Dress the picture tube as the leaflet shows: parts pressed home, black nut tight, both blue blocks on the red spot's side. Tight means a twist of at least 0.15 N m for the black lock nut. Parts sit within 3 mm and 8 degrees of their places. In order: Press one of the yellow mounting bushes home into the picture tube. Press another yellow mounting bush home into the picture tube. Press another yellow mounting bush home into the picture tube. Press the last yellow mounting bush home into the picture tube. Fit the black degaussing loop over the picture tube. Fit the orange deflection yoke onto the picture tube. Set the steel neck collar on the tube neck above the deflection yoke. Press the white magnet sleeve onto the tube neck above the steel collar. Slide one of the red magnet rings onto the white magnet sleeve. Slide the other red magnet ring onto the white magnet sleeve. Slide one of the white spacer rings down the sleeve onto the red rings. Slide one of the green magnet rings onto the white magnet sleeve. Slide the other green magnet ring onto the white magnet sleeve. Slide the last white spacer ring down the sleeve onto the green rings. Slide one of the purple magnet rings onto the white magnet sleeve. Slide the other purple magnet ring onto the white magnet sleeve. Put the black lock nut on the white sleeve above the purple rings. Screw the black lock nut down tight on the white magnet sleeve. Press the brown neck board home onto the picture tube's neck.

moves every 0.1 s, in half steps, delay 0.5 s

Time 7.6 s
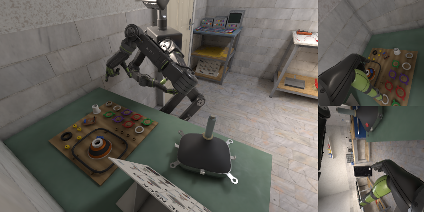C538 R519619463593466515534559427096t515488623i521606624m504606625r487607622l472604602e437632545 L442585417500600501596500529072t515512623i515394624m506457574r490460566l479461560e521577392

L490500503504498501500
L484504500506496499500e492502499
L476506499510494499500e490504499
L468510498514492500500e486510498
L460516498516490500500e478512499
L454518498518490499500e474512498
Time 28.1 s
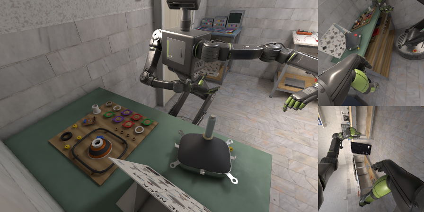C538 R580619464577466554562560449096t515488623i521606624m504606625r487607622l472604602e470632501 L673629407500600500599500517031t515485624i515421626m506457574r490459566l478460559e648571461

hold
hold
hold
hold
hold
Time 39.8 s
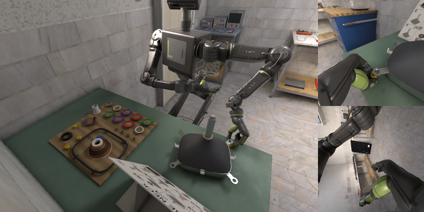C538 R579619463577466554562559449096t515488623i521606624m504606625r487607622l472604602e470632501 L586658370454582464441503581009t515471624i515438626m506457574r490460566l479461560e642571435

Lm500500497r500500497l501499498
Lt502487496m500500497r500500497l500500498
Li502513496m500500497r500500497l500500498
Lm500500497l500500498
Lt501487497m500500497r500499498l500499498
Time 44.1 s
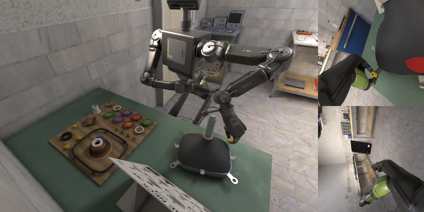C538 R579619463577466554562559449096t515488623i521606624m504606625r487607622l472604602e470632501 L582648368523597510467498594008t515470624i515439625m507455562r490457556l478458551e626564412

Lt500501500m500501505r500501502l500501501
Li500498500m500501506r500502506l500502503
L499490504m500500506r500501505l500502505
L497476510m500500504r500501503l500501503
L494472517m500499503r500502503l501502503
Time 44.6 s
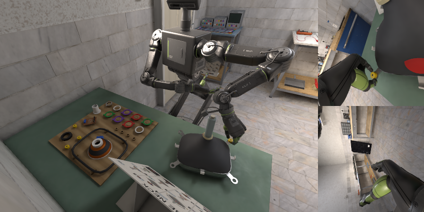C538 R579619463577466554562559449096t515488623i521606624m504606625r487607622l472604602e470632501 L581648368523597510467498594015t515474624i515434626m507455563r490457556l478458551e626565411

L488484531m500500502r500502503l501502503
L488500529m500500502r500501503
L494512515m499500502
L497518506r500499501l500500501
L497524506m500500502r500499501
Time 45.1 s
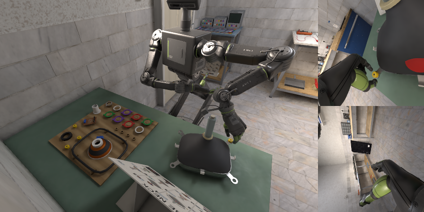C538 R579619463577466554562559449096t515488623i521606624m504606625r487607622l472604602e470632501 L581645370523597510467498594016t515474624i515432626m507456570r490460562l478460555e626563413

L497528508r500499501l500499501
L499526508
hold
hold
hold
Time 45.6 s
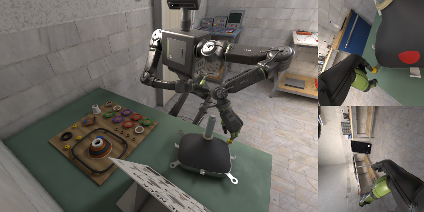C538 R579619464577466554562559449096t515488623i521606624m504606625r487607622l472604602e470632501 L579646373523597508467500594015t515474624i515432625m506456573r490460565l478462558e626564412

L497526508
Li501498501
hold
Li501498502
L497516506
L499506504
L500498502
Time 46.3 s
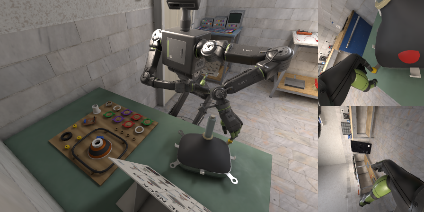C538 R579619464577466554562559449096t515488623i521606624m504606625r487607622l472604602e471632500 L579646373524597507467501594015t515474624i515432624m507456574r490460566l478461559e625564411

L500490498i501498501
L506490485
L510496471i499500499
L505510477i499501499
L500522488
L499518496l501500501
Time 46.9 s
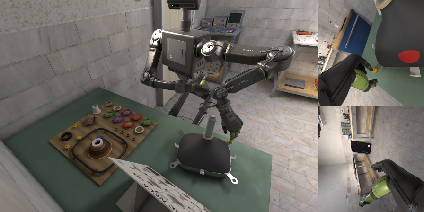C538 R579619463577466554562560449096t515488623i521606624m504606625r487607622l472604602e470632500 L580645373523597510467498594016t515474624i516431627m507456574r490460566l478461559e626563412

hold
hold
hold
L498498502
Lt500496500i500506500
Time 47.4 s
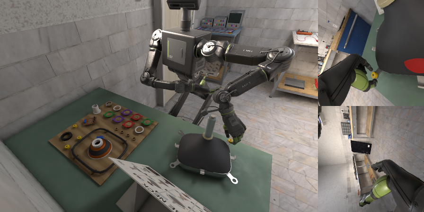C538 R579619463577466554562559449096t515488623i521606624m504606625r487607622l472604602e470632501 L581648368523597511467497594016t515474624i515431626m507456574r490460566l479461560e625565411

L500500502
L502500502t500496500i500506499
L502500502t500496500i500507500
Lt500499500i500501500
Lt501497499i501505498l500500499
Lt501493498i502508497m500501497r500500498l500500498
L500496502t501490497i502512496m500500497r500500497l500500497
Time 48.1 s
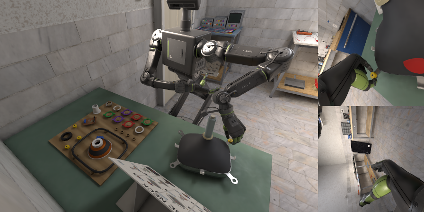C538 R579619463577466554562559449096t515488623i521606624m504606625r487607622l472604602e470632501 L581649368523597510467498594010t515471624i515436626m507456574r490460566l479461560e625565411

L498492502m500500497r500500497
Lt500490497m500500497r500500497l501499497
Lm500500497r500500497
Lm500500497r500500497l501499498
Lm500500497r500500497l500500498
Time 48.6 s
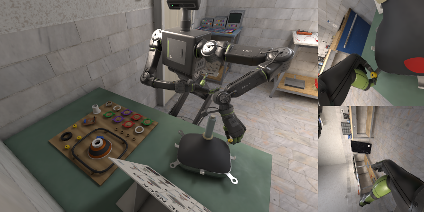C538 R579619463577466554562559449096t515488623i521606624m504606625r487607622l472604602e470632501 L581649368523597511467498594007t515470624i516438625m507456572r490460564l479461558e625564411

Lt500492498i501509498
Lt500497499i500503499m500500501r500500501l500500501
L500496502t500501500i500499500
L500496502t500503500i500497500
L500490502t500505500i500495500
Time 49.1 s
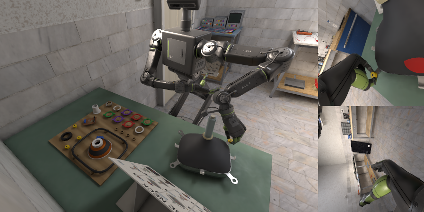C538 R579619463577466554562559449096t515488623i521606624m504606625r487607622l472604602e470632501 L581648368523597510467498594008t515470624i515438626m507456567r490460559l479460554e625564411

L502468502t500507500i500493500m500500502r500500502l500500502
L508444503t500504500r500500503
L510416497497502504500m500500502r499499503e525468538
L513396492497504508500m499500502r500500502l500500502e531464551
L515386492496504512500m499501504r500500502e536462562
L513386496494504513500m500500502r500500502e533468563
L508384501494504515500m500500502l500501501
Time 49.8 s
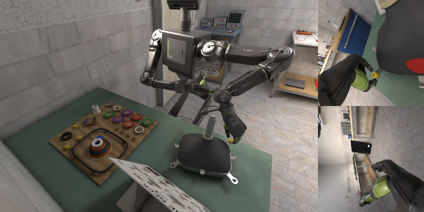C538 R579619463577466554562559449096t515488623i521606624m504606625r487607622l472604602e470632501 L582644368523597510467498594017t515476624i516431626m507456569r491460562l479460556e627561414

L503384506494502515500r500500501
L499384508494500513500
L493386509494498511500
L491388509497496510500
L489396507497496506500
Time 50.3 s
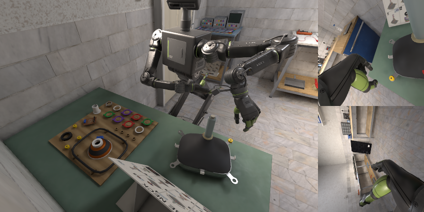C538 R579619463577466554562559449096t515488623i521606624m504606625r487607622l472604602e470632501 L585615366514599506470499595019t515477624i516429626m506456573r490460565l478460558e636553429

L489418505499496504500
L492442503
L496470501500498502500
L496490501
hold
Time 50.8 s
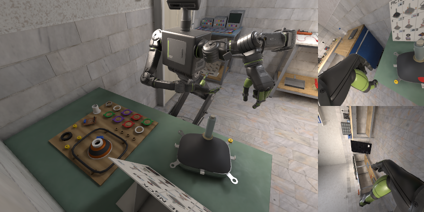C538 R579619463577466554562559449096t515488623i521606624m504606625r487607622l472604602e470632501 L584581368502600500469500595019t515477624i516429626m506456574r490460566l478461559e637551433

hold
B500499499
B504494492
B511484480
B518473466
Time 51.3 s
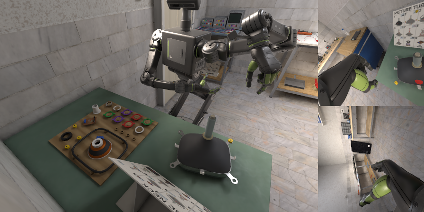C538 R579619463577466554562559449096t515488623i521606624m504606625r487607622l472604602e470632501 L582573369500600500467499594019t515477624i516429626m506456574r490460566l478461559e636550431

B525463454
B529455445
B531450439
B532449437
B531450439
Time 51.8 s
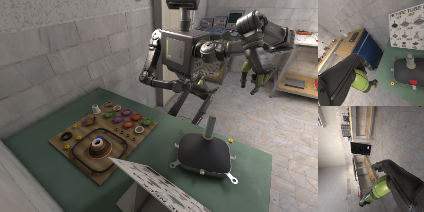C538 R570619463580466550559560446096t515488623i521606624m504606625r487607622l472604602e462632507 L568574368499600500473499596019t515477624i516429626m506456574r490460566l478461559e623550427

B529454444
B525461451
B519470462
B512481475
B506492489
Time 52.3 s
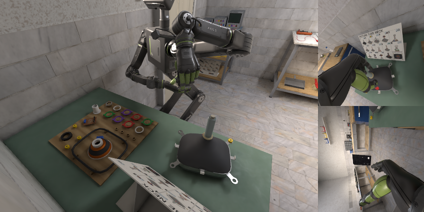C538 R526619468589466531546559434096t515488623i521606624m504606625r487607622l472604602e433632534 L503573376500600500495500600019t515477624i516429626m506456574r490460566l478461559e572550420

hold
hold
hold
hold
hold
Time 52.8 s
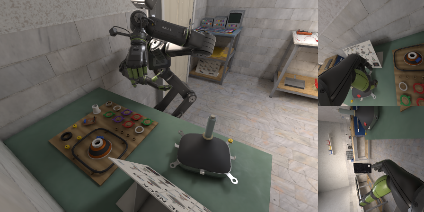C538 R504619475592466519537559428096t515488623i521606624m504606625r487607622l472604602e420632551 L470573387500600500508500600019t515477624i516429626m506456574r490460566l478461559e544550422

hold
L500498500
hold
hold
L472516500500510500500t500505501i499495500
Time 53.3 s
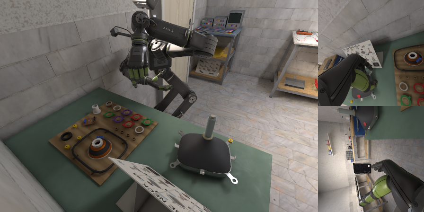C538 R505619474592466519537559429096t515488623i521606624m504606625r487607622l472604602e420632552 L470573386500600500508500600019t515477624i516429626m506456574r490460566l478461559e544550421

L444536498500520500500t500509501i499492500
L418558494500528500500t500508500
L404570495498534500500
L398576496498536500500
L398578496500536502500i500499500
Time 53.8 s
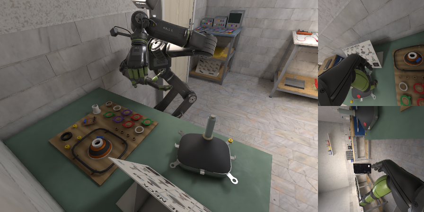C538 R505619474592466519537559429096t515488623i521606624m504606625r487607622l472604602e420632551 L469575386500600500510500599020t515478624i515428626m506456574r490460566l478461559e543551420

L400578496500536502500
L400578496500536502500
L398580496500536502500
L400580496498534502500
L402580496498534502500
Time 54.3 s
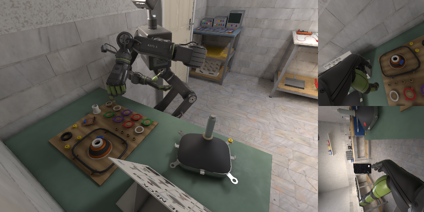C538 R505619474592466519537559429096t515488623i521606624m504606625r487607622l472604602e420632552 L441597384500600501543499590032t515485624i515421626m506456574r490460566l478461559e529560409

L400578496498534502500
L400578496498534502500
L400578496498534502500
L402578496500532502500e417554515
L408572497500530502500
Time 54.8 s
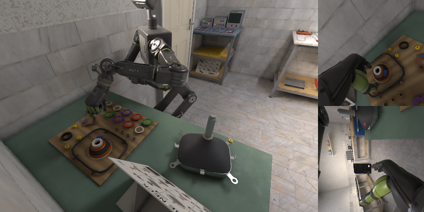C538 R505619474592466519537559429096t515488623i521606624m504606625r487607622l472604602e420632552 L414620382501600501570499571032t515486624i515421626m506456574r490460566l478461559e509579403

L426556498497524504500
L447540501497516504500
L474518500
L494504501
L502496500498500500500
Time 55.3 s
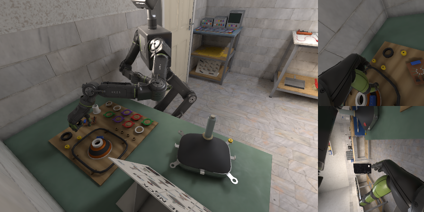C538 R504619474592466519537559429096t515488623i521606624m504606625r487607622l472604602e420632552 L388642382501600501588499547032t515486624i515421626m506456574r490460566l478461559e486596406

hold
hold
hold
hold
L504496503
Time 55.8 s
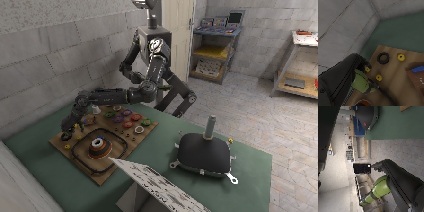C538 R505619474592466519537559429096t515488623i521606624m504606625r487607622l472604602e420632551 L383646381500600500591500542032t515486624i515421626m506456574r490460566l478461559e479599408

hold
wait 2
L503510505t500495500i500505500
L503522506
L501526506t500495500i500506500
L501526504t500496500i500506500
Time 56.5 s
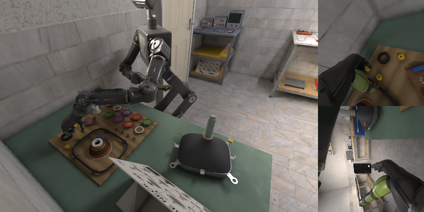C538 R505619474592466519537559429096t515488623i521606624m504606625r487607622l472604602e420632551 L383646381500600500591500542032t515486624i515421626m506456574r490460566l478461559e479599408

L501526504t500496500i500506500
L502524502t500496500i500506500
L502514502t500496500i500507500
Lt500496500i500507500
Lt500496500i501507500
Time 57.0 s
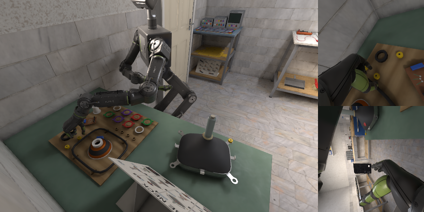C538 R505619474592466519537559429096t515488623i521606624m504606625r487607622l472604602e420632552 L383652382500600500591500542023t515480624i515427626m506456574r490460566l478461559e479602409

Lt500496500i501507500
Lt500496500i501507500
Lt499500500i500504499
Lt500494498i500507497m500500499r500500499
Lt501488497i502511496m500500497r500500497l501499498
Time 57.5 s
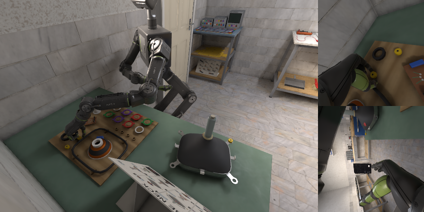C538 R505619474592466519537559429096t515488623i521606624m504606625r487607622l472604602e420632552 L383656382500600500591500542011t515474624i516438626m506456574r490460566l478461559e479603410

L502492502t502483495i502513495
L504468503m500500497r500500497l501499497
L512440504i502514495m500500497r500500497
L544424500t501486496m500500497r500500497l500500498
L581424497t501490498i502510497m500500497r500500497l500500498
